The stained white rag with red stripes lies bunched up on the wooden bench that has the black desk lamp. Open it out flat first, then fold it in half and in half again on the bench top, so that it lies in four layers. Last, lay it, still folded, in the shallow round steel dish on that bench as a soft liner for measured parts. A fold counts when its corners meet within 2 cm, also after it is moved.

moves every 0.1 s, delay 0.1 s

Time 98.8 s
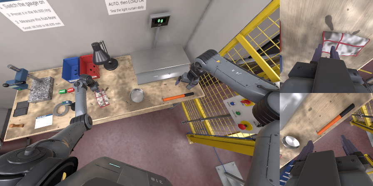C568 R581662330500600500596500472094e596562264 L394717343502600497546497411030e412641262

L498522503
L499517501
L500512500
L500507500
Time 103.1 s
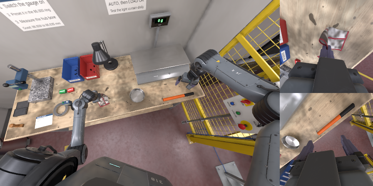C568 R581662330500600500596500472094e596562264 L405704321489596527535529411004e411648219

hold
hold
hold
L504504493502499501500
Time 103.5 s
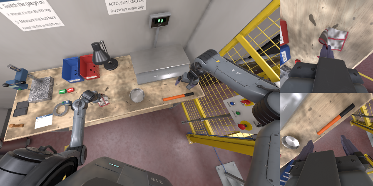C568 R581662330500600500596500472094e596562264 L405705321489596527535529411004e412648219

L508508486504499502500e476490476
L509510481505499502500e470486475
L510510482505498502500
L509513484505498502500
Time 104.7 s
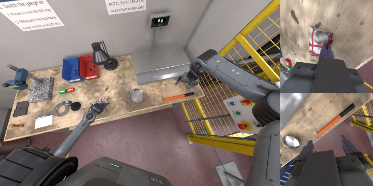C568 R581662330500600500596500472094e596562264 L412721308484591537536540416004e389638209

hold
L500500500500500501518
hold
L500499500500500500500
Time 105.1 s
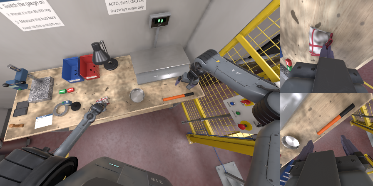C568 R581661330500600500596500472094e596562264 L412721308483591537536541416004e389638209

hold
hold
hold
hold
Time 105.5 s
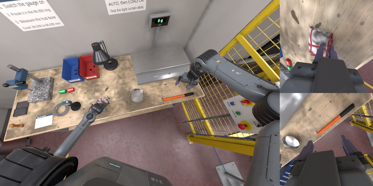C568 R581662330500600500596500472094e596562264 L412721308484591537536541416022e389638209

hold
hold
L503487499498500499500
L505474500496500498500
L503476508490500496500
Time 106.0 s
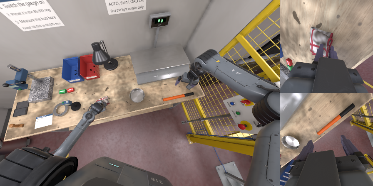C568 R581662330500600500596500472094e596562264 L413715308485593535537538415022e392639207

L500485515485499494500
L501489517483499493528
L502490517482500492500
L503490518482500492500
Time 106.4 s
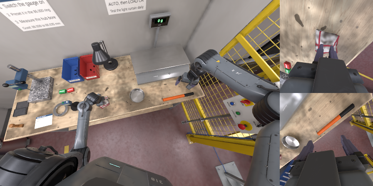C568 R581662330500600500596500472094e595562264 L413709315495599511540512409022e425651223

L504493513487501494500
hold
hold
hold
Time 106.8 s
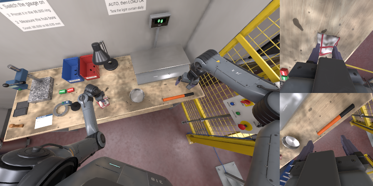C568 R581662330500600500596500472094e595562264 L414707318500600500539500408050e434651235

hold
hold
hold
L487504497498500499460
L474508494496500499460
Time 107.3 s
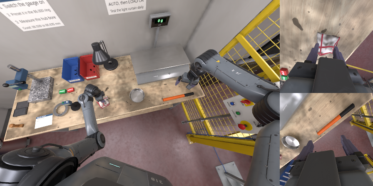C568 R581661330500600500596500472094e596562264 L413707318500600500539499408050e434651236

L469508492496500498460
L470509492496500498500
L471511492496500499460
L473514493496500499470
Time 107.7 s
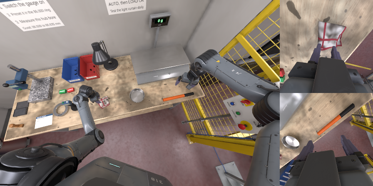C568 R581661330500600500596500472094e596562264 L400712314503600493539492408023e429650240

L483521496
L493527498
L498525498
L499518500
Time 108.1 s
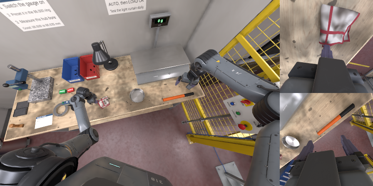C568 R581662330500600500596500472094e596562264 L393722313504599490539489409000e420649240

L500508504
L499503505
L499503505
L499503505
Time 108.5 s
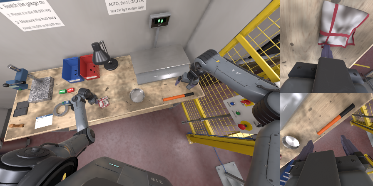C568 R581662330500600500596500472094e596562264 L392724314504599490539489409000e418649241

L498503505
L498503505
L498503506
L499503505
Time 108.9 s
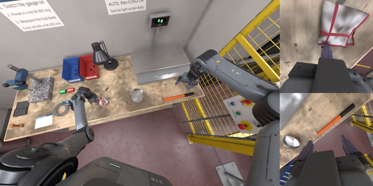C568 R581662330500600500596500472094e596562264 L391724317504599490539490409000e416648244

L500503502
L501501500
L501491500501499501500
L503479500503500502500
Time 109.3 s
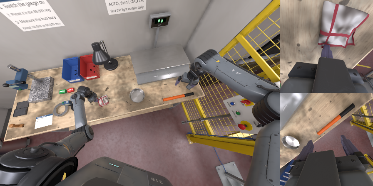C568 R581662330500600500596500472094e596562264 L391724318504599491539490409000e417648244

L516471499504500502500
L530471499504500502540
L537477499504500501540
L537483498503500501540
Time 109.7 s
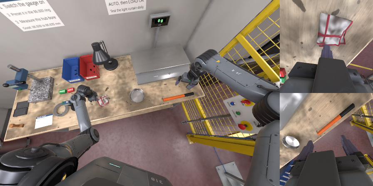C568 R581661330500600500596500472094e596562264 L400712318501600497540497408000e429650239

L532488498502500501540
L525491499501500501540
L514495500500500500540
L505499500500500499527
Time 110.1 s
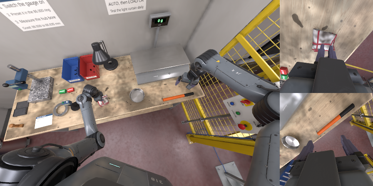C568 R581661330500600500596500472094e595562264 L412707317500600500540500408030e434651235

hold
hold
hold
hold
L498505487500500500460
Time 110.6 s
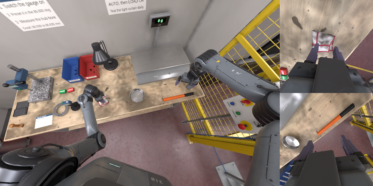C568 R581661330500600500596500472094e596562264 L413707317500600500540500408050e435651235

L497510474500500500460
L497513467500500500460
L496513468
L496517474500500500460
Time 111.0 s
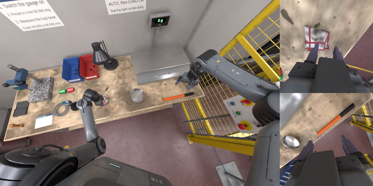C568 R581661330500600500596500472094e596562264 L412711306500600500540500408041e435651223

L498521480500500500467
L499521489
L499518497
L498512502
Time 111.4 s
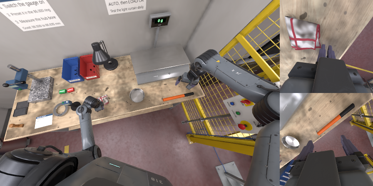C568 R581662330500600500596500472094e596562264 L411720299500600500540500408002e428650216

L497506505
L495504506e498501505
L495504506e498501505
L496504506e496500505
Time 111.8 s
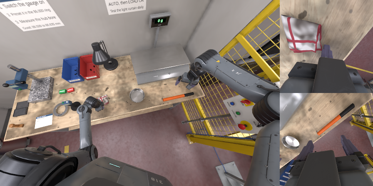C568 R581662330500600500596500472094e596562264 L409723301500600500540500408000e426651218

L495503506
L495503506
L495502506
L495501506
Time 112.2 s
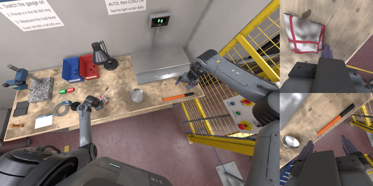C568 R581662330500600500596500472094e596562264 L407724303500600500540500408000e424651221

L495500506
L495500506
L495501505
L496500504
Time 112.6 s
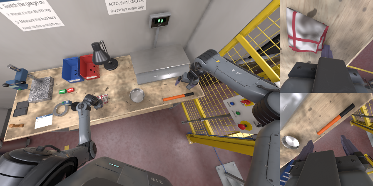C568 R581662330500600500596500472094e596562264 L405725306500600500540500408000e423651224

L499499501
L503493494
L506485490
L509475498
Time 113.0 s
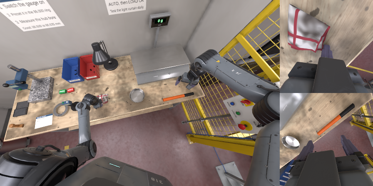C568 R581662330500600500596500472094e596562264 L405722305500600500540500408000e426651222

L510468510
L511472523
L511480529499500500540
L510486527499500500540
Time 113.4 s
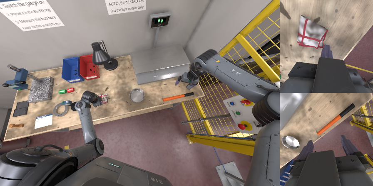C568 R581662330500600500596500472094e595562264 L409710311500600500540500408000e434651231

L508490521500500500540
L504495511500500500540
L501498503500500500540
L500500500500500500540
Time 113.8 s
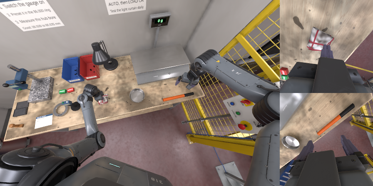C568 R581661330500600500596500472094e596562264 L412707319500600500540499408015e434651236

L500500499500500500528
L500500500
hold
hold
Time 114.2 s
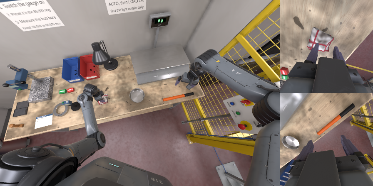C568 R581662330500600500596500472094e596562264 L412707318500600500540499408050e434651236

hold
L497514493500509500482
L494528487500518500500
L494533487500515500500
L497531493501509500500
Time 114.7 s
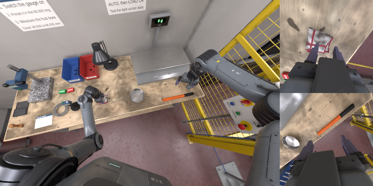C568 R581662330500600500596500472094e595562264 L410715315500600499524499403045e426651232

L499525497
L499517498
L500509500500500500500
L500503501500500500492
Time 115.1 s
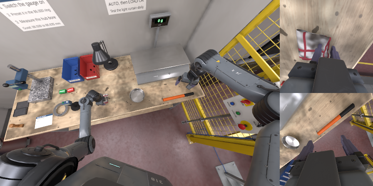C568 R581661330500600500596500472094e596562264 L410724314500600500519500402032e419650230

L501503500
L501503499499500500490
L501503500
L501503501499500500493
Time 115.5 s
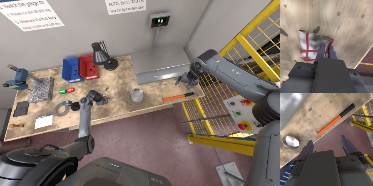C568 R581662330500600500596500472094e596562264 L410724314500600500519500402014e419650231

L500503502500500499493
L500503503
L500503504
L500503504
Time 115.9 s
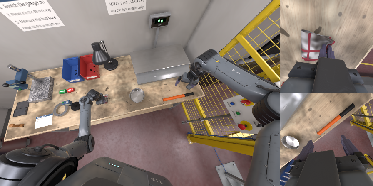C568 R581662330500600500596500472094e596562264 L409724316500600500519500402007e419650233

L500503502
hold
hold
L503498492500498500500
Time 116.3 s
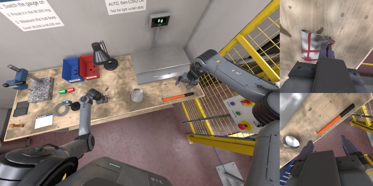C568 R581662330500600500596500472094e596562264 L409724317500600500519500402007e419650233

L506494484500495500500
L509494479499491500500
L510493479500488501500
L508488482502489501500
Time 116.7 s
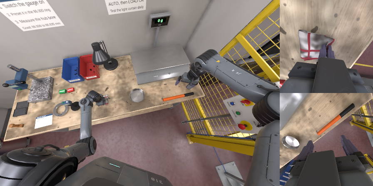C568 R581661330500600500596500472094e596562264 L412722310500600500529500404007e424651225

L505482487503492501500
L503479496504496501500
L501480501504499502500
L499488501
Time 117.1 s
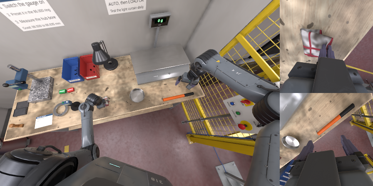C568 R581661330500600500596500472094e596562264 L414714306498600505538506408007e429651218

hold
hold
hold
L498488506499500499500
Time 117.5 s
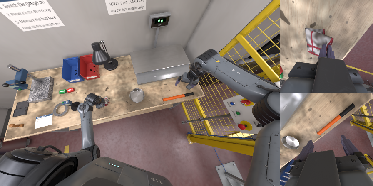C568 R581661330500600500596500472094e596562264 L414712306497600506538507408007e429651218

L495476512498500499500
L494473519497500499500
L490475523495500498500
L487483529494500498500
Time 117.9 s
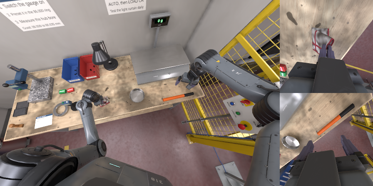C568 R581662330500600500596500472094e596562264 L412703312499600502538502408007e440650232

L486492533493500498500
L485502533494500498500
L486510533497500499500
L488518531499500499500
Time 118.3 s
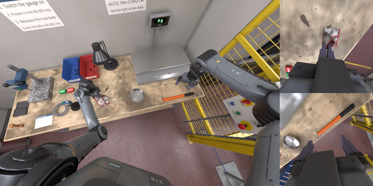C568 R581661330500600500596500472094e596562264 L406701326503600493538493408007e432648250

L488523529
L489526527
L490528525502500501500
L491529521505499503500
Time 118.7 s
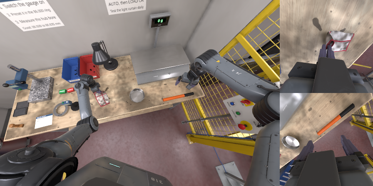C568 R581661330500600500596500472094e596562264 L400711339503600492538492408007e418643261

L493528516508499504500
L496524510510500504500
L498518506511501503500
L500511502507501502500
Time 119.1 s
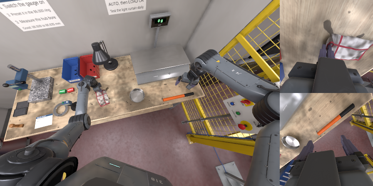C568 R581661330500600500596500472094e596562264 L398722345498600504539504408007e411642259

L500504501502500501527
L500498502498500499500
L500496502495500498500
L500497502
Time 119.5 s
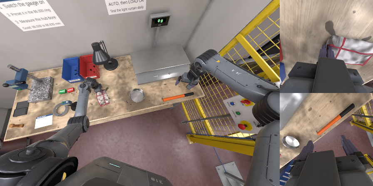C568 R581662330500600500596500472094e596562264 L397723346498600505538505408008e411641261

hold
hold
L500500500
hold
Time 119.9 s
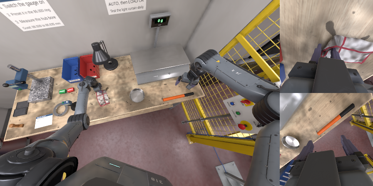C568 R581662330500600500596500472094e596562264 L397723346498600503538503408034e411641262

hold
hold
L502486498
L505472496500500499500
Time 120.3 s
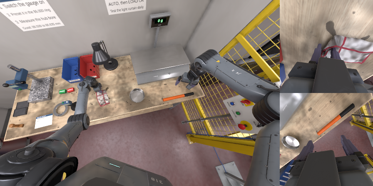C568 R581662330500600500596500472094e596562264 L398720346498600503538504408034e412642261

L509468490499500499500
L513469484497500499496
L514474483
L512480486498500499500
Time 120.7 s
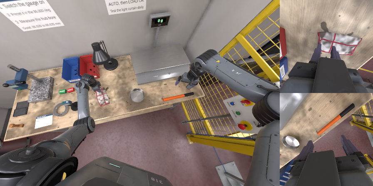C568 R581661330500600500596500472094e596562264 L403707341500600501538501408034e421645255

L507490491
L502497498499500500500
L500500500
hold
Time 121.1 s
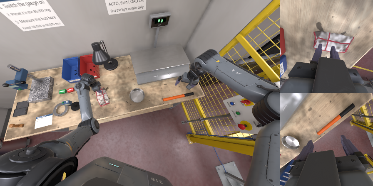C568 R581662330500600500596500472094e595562264 L404704339500600500539500408030e424646254

hold
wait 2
L506512500500500500514
L512524500
L512530498
